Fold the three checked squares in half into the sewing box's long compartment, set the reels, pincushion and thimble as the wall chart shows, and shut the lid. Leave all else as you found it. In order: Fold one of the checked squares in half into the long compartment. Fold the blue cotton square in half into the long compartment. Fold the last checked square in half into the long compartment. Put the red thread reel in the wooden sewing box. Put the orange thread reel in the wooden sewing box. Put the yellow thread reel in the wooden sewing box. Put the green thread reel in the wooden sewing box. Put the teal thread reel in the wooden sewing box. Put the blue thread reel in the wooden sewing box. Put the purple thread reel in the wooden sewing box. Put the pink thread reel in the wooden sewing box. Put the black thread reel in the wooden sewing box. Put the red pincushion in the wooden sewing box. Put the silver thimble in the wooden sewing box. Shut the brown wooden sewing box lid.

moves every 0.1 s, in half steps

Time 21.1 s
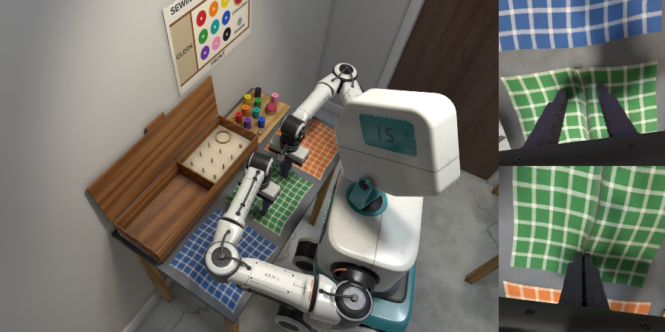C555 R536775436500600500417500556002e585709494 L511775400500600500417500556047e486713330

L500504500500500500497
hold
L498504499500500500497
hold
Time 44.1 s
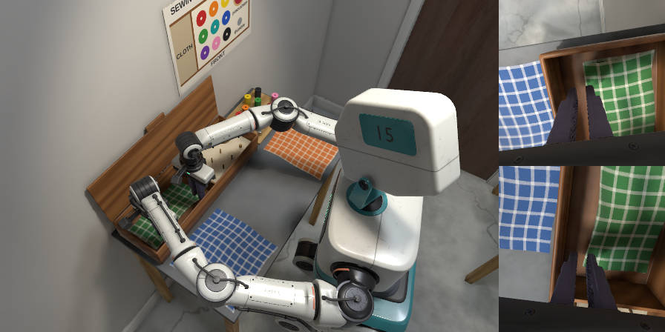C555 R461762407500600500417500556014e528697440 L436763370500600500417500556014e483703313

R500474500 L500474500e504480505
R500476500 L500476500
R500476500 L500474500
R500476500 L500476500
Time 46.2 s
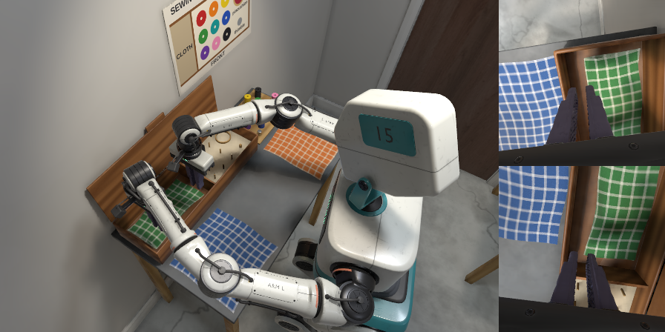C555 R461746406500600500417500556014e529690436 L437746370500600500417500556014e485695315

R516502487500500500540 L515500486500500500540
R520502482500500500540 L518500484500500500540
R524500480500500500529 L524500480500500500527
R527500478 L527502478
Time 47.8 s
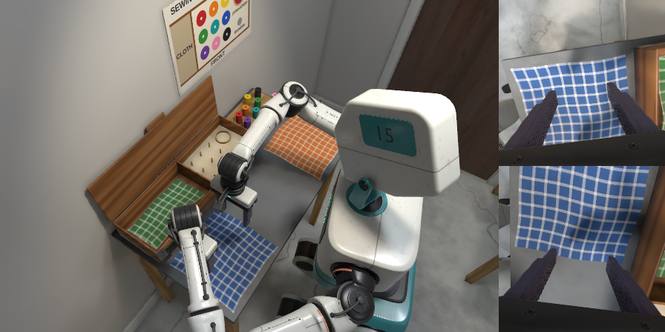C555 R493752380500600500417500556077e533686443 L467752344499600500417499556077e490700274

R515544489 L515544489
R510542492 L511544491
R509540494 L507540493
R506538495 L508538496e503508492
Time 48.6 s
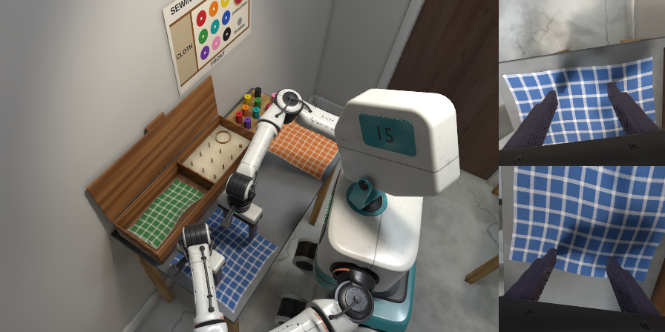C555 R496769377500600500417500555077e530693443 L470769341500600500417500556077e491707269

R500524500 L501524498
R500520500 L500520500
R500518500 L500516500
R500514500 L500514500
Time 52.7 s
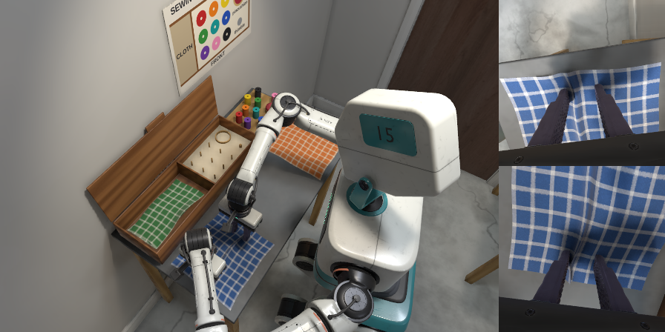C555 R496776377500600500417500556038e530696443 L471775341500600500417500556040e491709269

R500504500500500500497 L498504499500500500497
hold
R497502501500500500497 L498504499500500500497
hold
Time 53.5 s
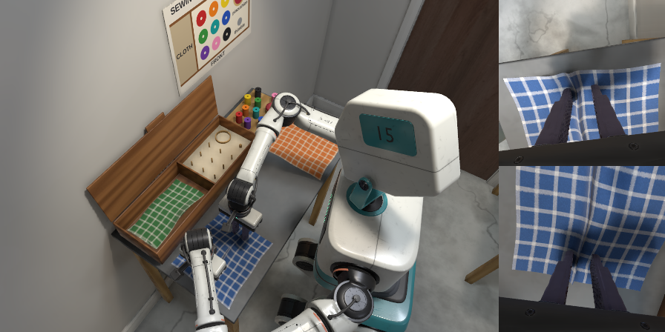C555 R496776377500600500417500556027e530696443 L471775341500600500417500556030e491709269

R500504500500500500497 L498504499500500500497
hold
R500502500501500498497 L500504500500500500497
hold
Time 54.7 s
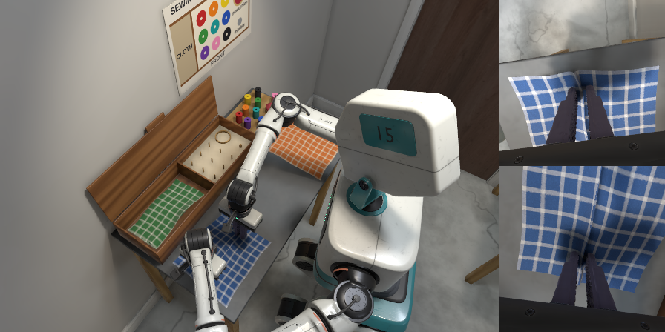C555 R496776377500600500417500555012e530696443 L471775341500600500417500556014e491709269

R499504502500500500497 L498504499500500500497
hold
L498504499500498500497
hold
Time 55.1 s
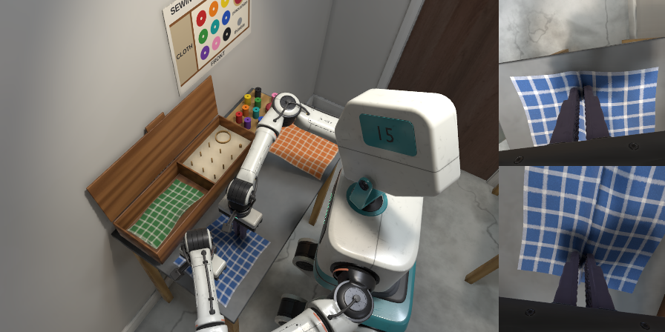C555 R496776377500600500417500555010e530696443 L471775341500600500417500556009e491709269

L498504499500500500497
hold
L497504501500500500497
hold
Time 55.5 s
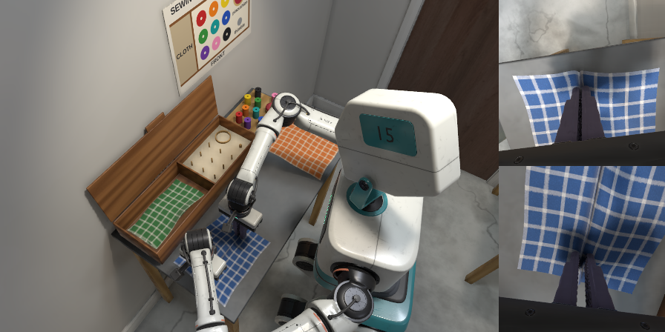C555 R496776377500600500417500555010e530696443 L471775341500600500417500556002e491710269

hold
L497504501500500500508
hold
hold
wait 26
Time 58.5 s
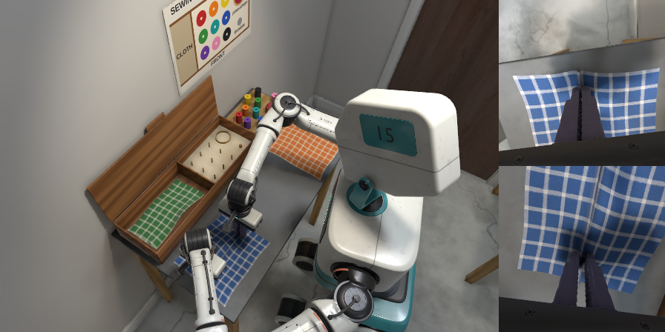C555 R496776377500600500417500555010e530696443 L471775341500600500417500556002e491710269

R499504502501502498540 L497504501500500500540
R499504502501502498540 L497504501500500500540
R499504502500500500540 L497504501500500500540
R499504502500500500540 L497504501500500500540
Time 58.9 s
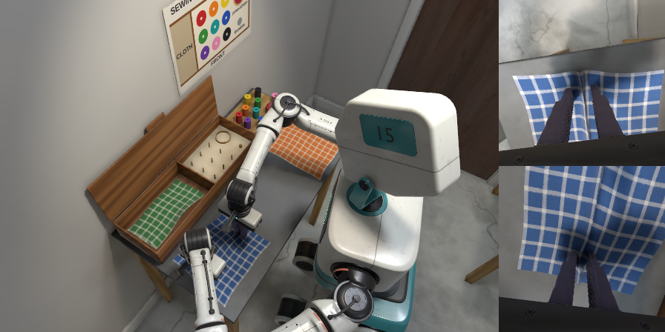C555 R496776377500600500417500556016e530696443 L471775341500600500417500556027e491710269

R500502500500500500540 L497504501500500500540
R499504502500500500537 L497506501500500500532
hold
hold
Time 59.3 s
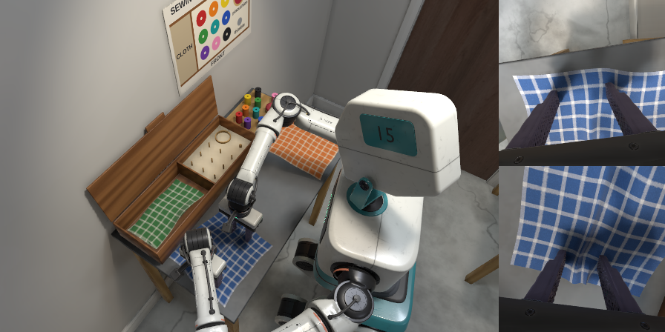C555 R497776377500600500417500555049e530696443 L471775341500600500417500556073e491710269

hold
hold
hold
hold
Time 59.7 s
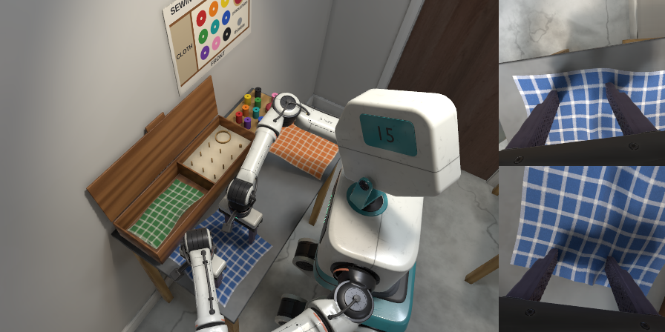C555 R497776377500600500417500556074e530696443 L471775341500600500417500556073e491710269

hold
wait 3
R497498501 L497500501
R497492501 L497494501
R500484500 L499486502
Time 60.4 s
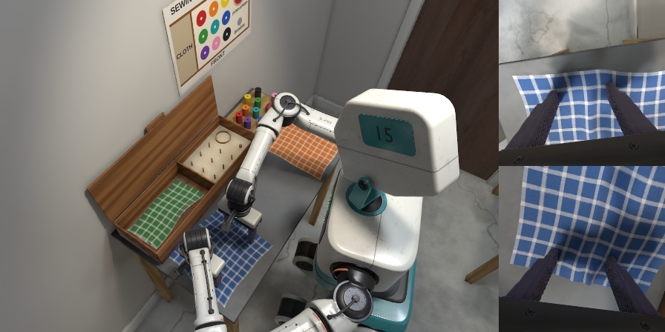C555 R496775377500600500417500556074e530696443 L470775341500600500417500556073e491709269

R500482500 L502482501
R500486500 L500484500
R500490500 L500490500
L500496500
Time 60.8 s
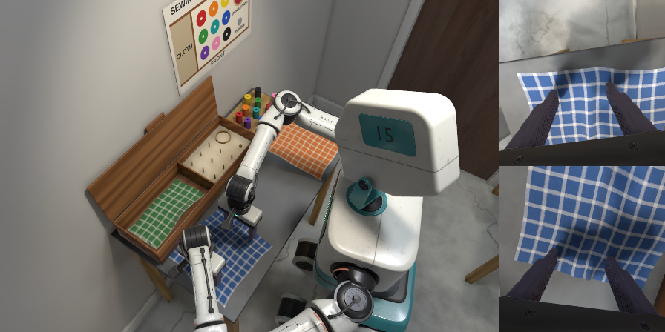C555 R496771377500600500417500556074e530694443 L470771341500600500417500556073e491708269

hold
hold
hold
L500500500
R501500498
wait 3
R499502502500502500495 L496502502500502500495
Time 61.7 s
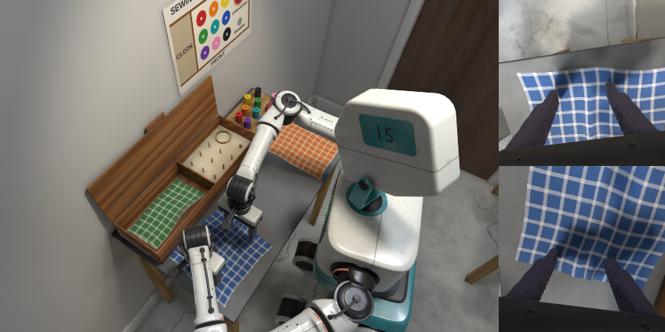C555 R496771377500600500417500556074e530694443 L470771341500600500417500556073e491708269

R496502502500504500500 L494502505500504500500
R495502504500506500500 L493502507500504500500
R495504504500506500495 L490502508500506500495
R493504503500506500500 L487504508500508500500
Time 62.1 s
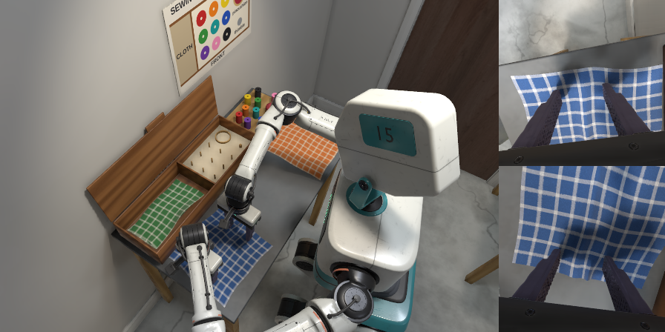C555 R495772377500600500419500559066e530695443 L468772343500600499420501560064e490708271

R493504503500506500495 L486504510500506500495
R496508502500506500500 L489506509500506500500
R496510502500504500495 L493510507500504500497e497494508
R496510502500502500500 L496512502e500496500
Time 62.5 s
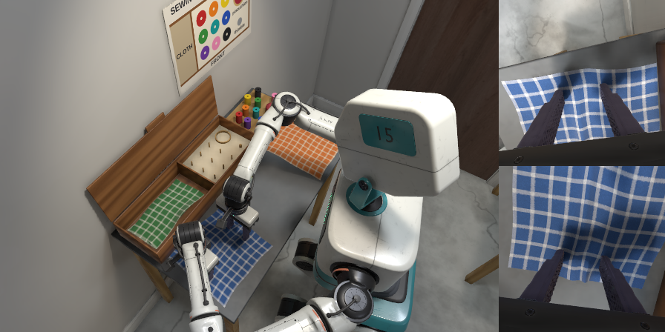C555 R494773378500600500422500562056e530695443 L466773344501600499422501562056e489708273

R499510502 L499508502
R500510500 L500508500
R500508500 L500508500
R500506500 L500506500
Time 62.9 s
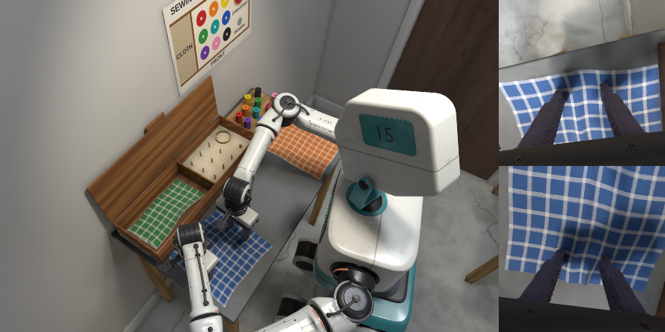C555 R494776378500600500422500562056e530696443 L466775344500600499422501562056e489709273

L500504500
L500504500500502500500
hold
hold
R500504500500500500497 L500504500500500500497
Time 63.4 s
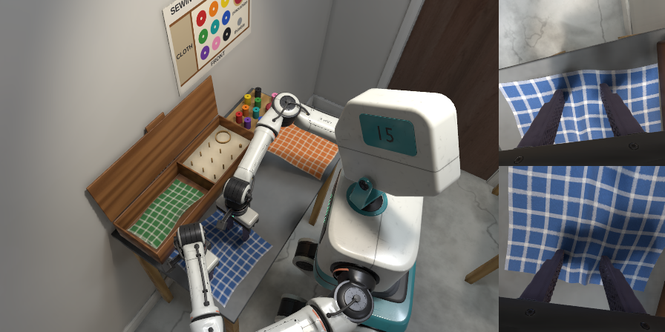C555 R494776378500600500422500562056e530696443 L466775344500600500422500563056e489709273

R500504500500500500496
R500504500500500500508
R500504500500500500497 L500504500499500497508
L500504500501500498508
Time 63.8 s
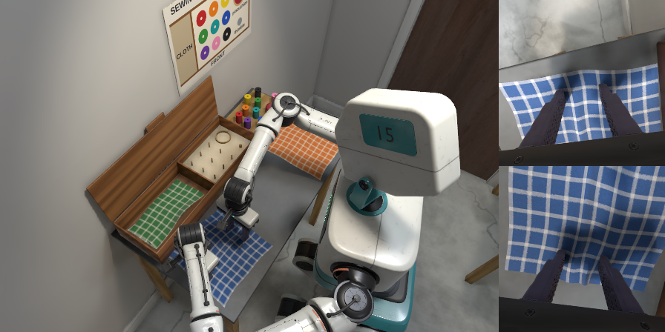C555 R494776378500600500422500562052e530696443 L466775344500600500422500563053e489709273

L500504500500500500508
R500504500500502500497
L500504500498500499508
R500504500500500500497
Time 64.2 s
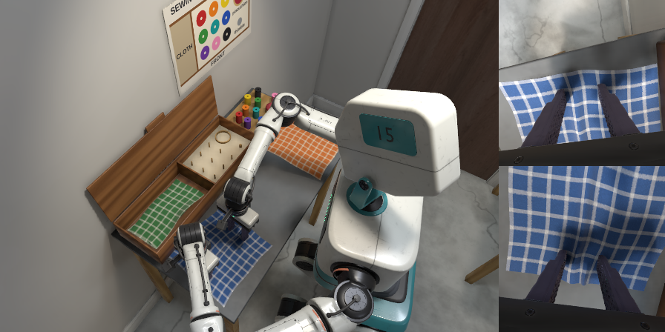C555 R494776378500600500422500563048e530696443 L466775345500600500422500563050e489709273

L501504498501500498497
R499504502500500500497
L501504498498500499497
R500504500501500498497
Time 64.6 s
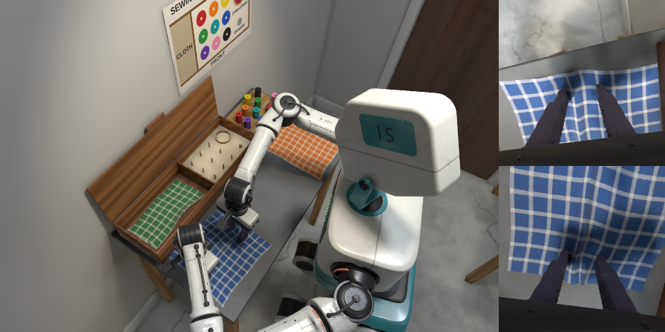C555 R494776378500600500422500563042e530696443 L466775345500600500422500563044e489709273

L500504500500500500497
R500504500500500500497
L501504498499500497497
R500504500500500500497
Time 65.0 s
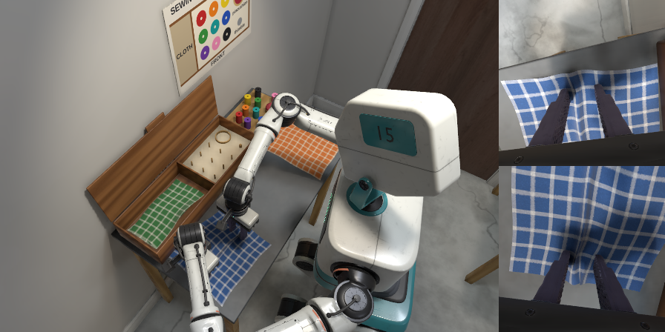C555 R494776378500600500422500563037e529696443 L466775345500600500422500563039e489709273

L501504498500500500497
R499504502500500500497
L501504498498500499497
R500504500500500500497
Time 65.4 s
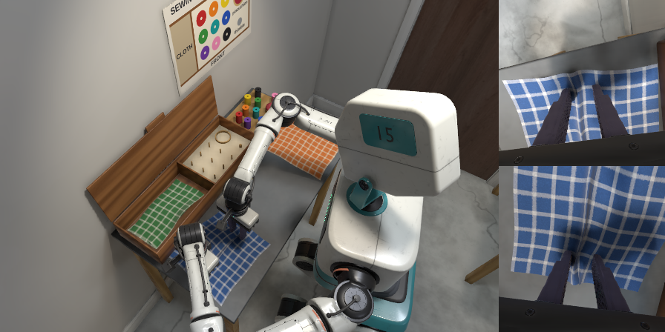C555 R494776378500600500422500563032e529696443 L466775344500600500422500563033e489709273

L500504500500500500497
R500504500500500500497
L501504498499500497497
R499504502500500500497
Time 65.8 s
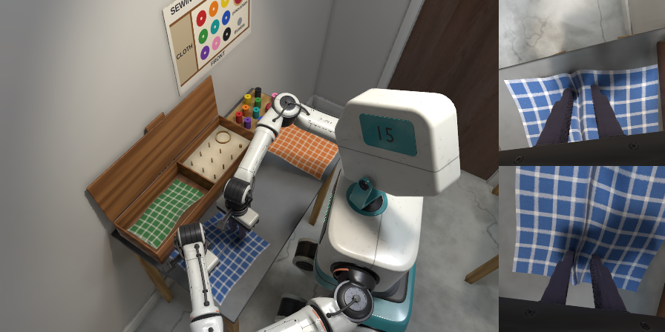C555 R494776378500600500422500563027e529696443 L466775345500600500422500563028e489709273

L500504500500500500497
R499504502500500500497
L501504498500500500497
R500504500500500500497
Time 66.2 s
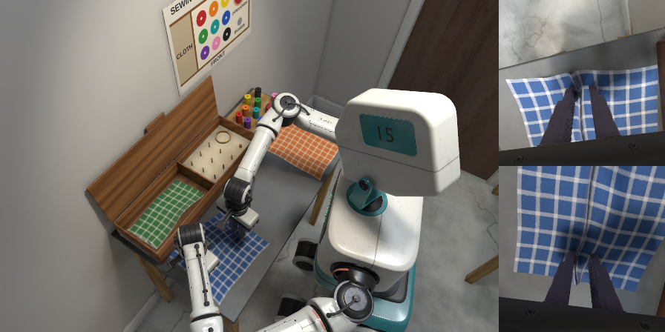C555 R494776378500600500422500563022e530696443 L466775345500600500422500563023e489709273

L500504500498500499497
R500504500500500500497
L500504500501500498497
R499504502500500500497
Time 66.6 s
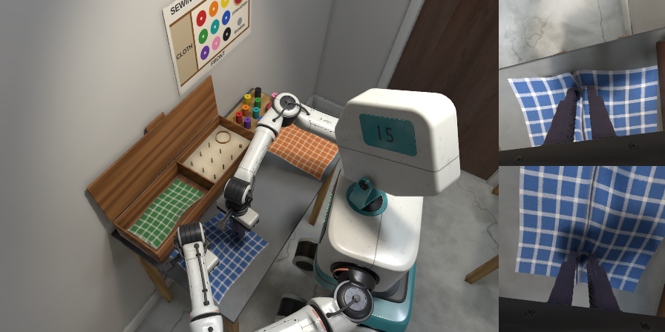C555 R494776378500600500422500563017e530696443 L466775345500600500422500563017e489709273

L501504498500500500497
R499504502501500498497
L501504498498500499497
R500504500500500500497
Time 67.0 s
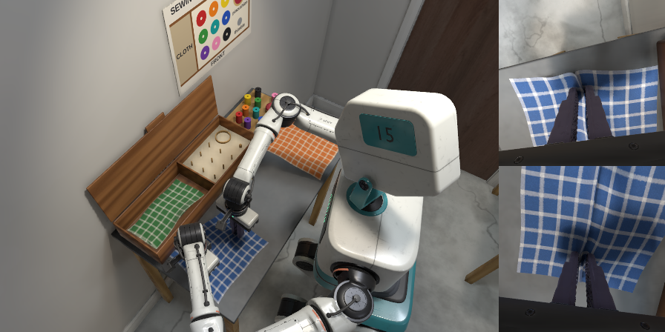C555 R494776378500600501422500563012e529696443 L466775345500600500422500563012e489709273

L500504500500500500497
R500504500500500500497
L500504500501500498497
R502504501500500500497
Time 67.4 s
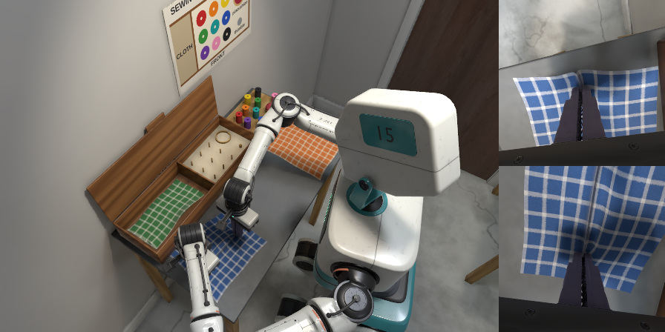C555 R494776378500600500422500563003e529696443 L466775345500600500422500563003e489709273

L498504499500498500497
hold
R500504500501500498508
L498504499500500500508
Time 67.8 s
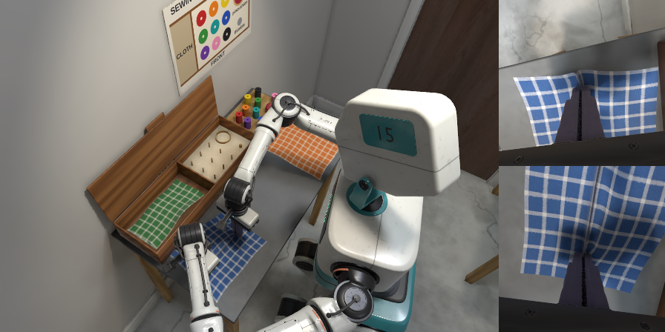C555 R494776378500600500422500563002e529696443 L466775345500600500422500563002e489709273

hold
hold
hold
hold
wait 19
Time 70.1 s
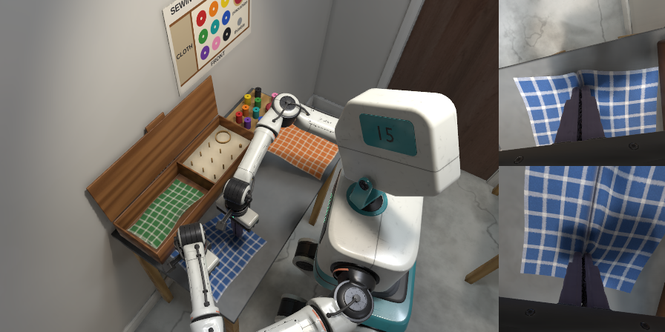C555 R494776378500600501422500563002e529696443 L466775345500600500422500563002e489709273

L498496499
L498490499
hold
hold
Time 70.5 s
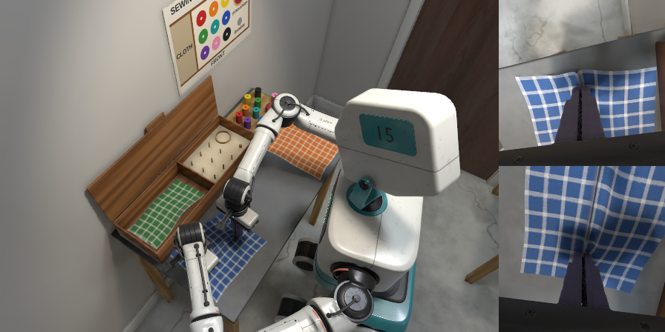C555 R494776378500600501422500563002e529696443 L466774344500600500422500563002e489709273

hold
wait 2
L495498504500500500540
L490498508498500499540
L487498508498500499540
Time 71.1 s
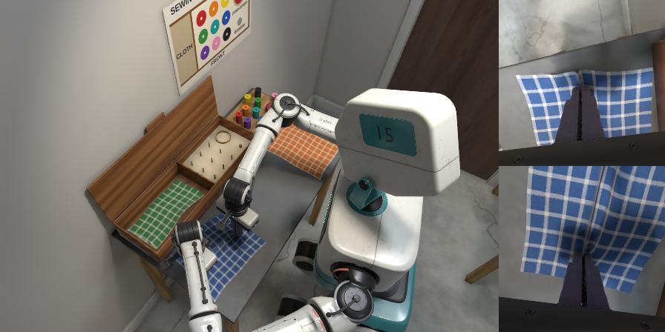C555 R494776378500600501422500563002e529696443 L465774346501600499422501563002e488709274

L488500507500500500540
L493500503502500501540
hold
hold
hold
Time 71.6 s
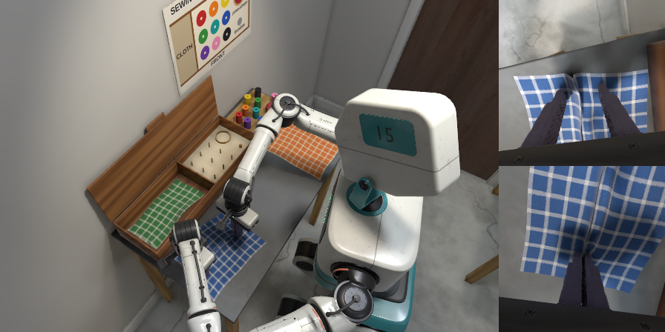C555 R494776378500600501422500563002e529696443 L464773346500600500422500563050e488709275

hold
R499504502500500500540
R499504502500500500540
R500504500500500500540
R502504501500500500540
R502504501500500500530
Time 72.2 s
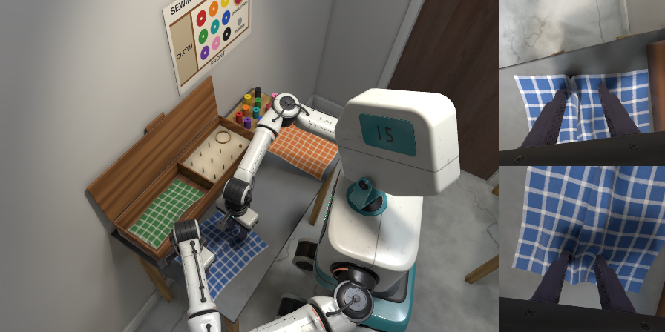C555 R494776378500600500422500563042e529696443 L464773346500600500422500563050e488709275

hold
hold
hold
hold
hold
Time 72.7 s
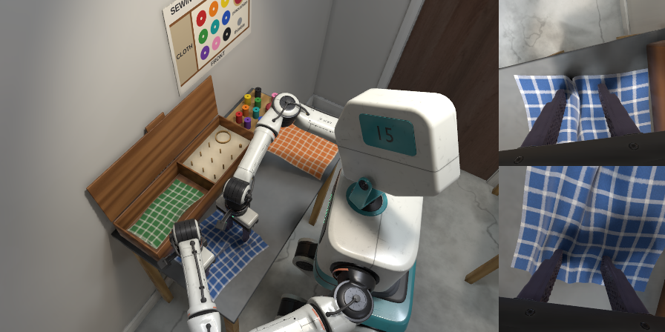C555 R494776378500600500422500563060e529696443 L464773346500600500422500563050e488709275

R503502499502498501500 L502502501501498503500
R503502499502496504500 L503504499502496504500
R503502499504494505500 L504506498504496505500
R506500499504494505500 L505506496505496506500
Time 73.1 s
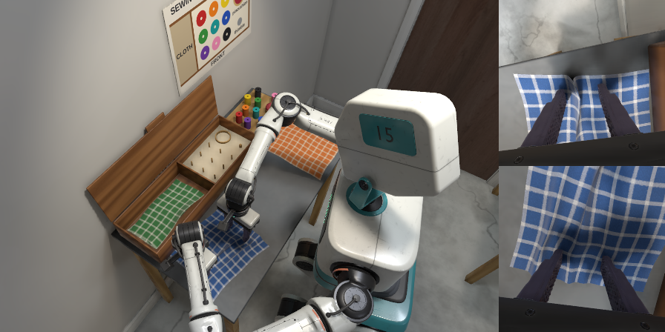C555 R494775378497600502421497561060e530695443 L464774346498600501420497561050e489709273

R506500499504494505500 L504504498504496505500
R503502499504496505500 L502504497502496504500
R502502501
hold
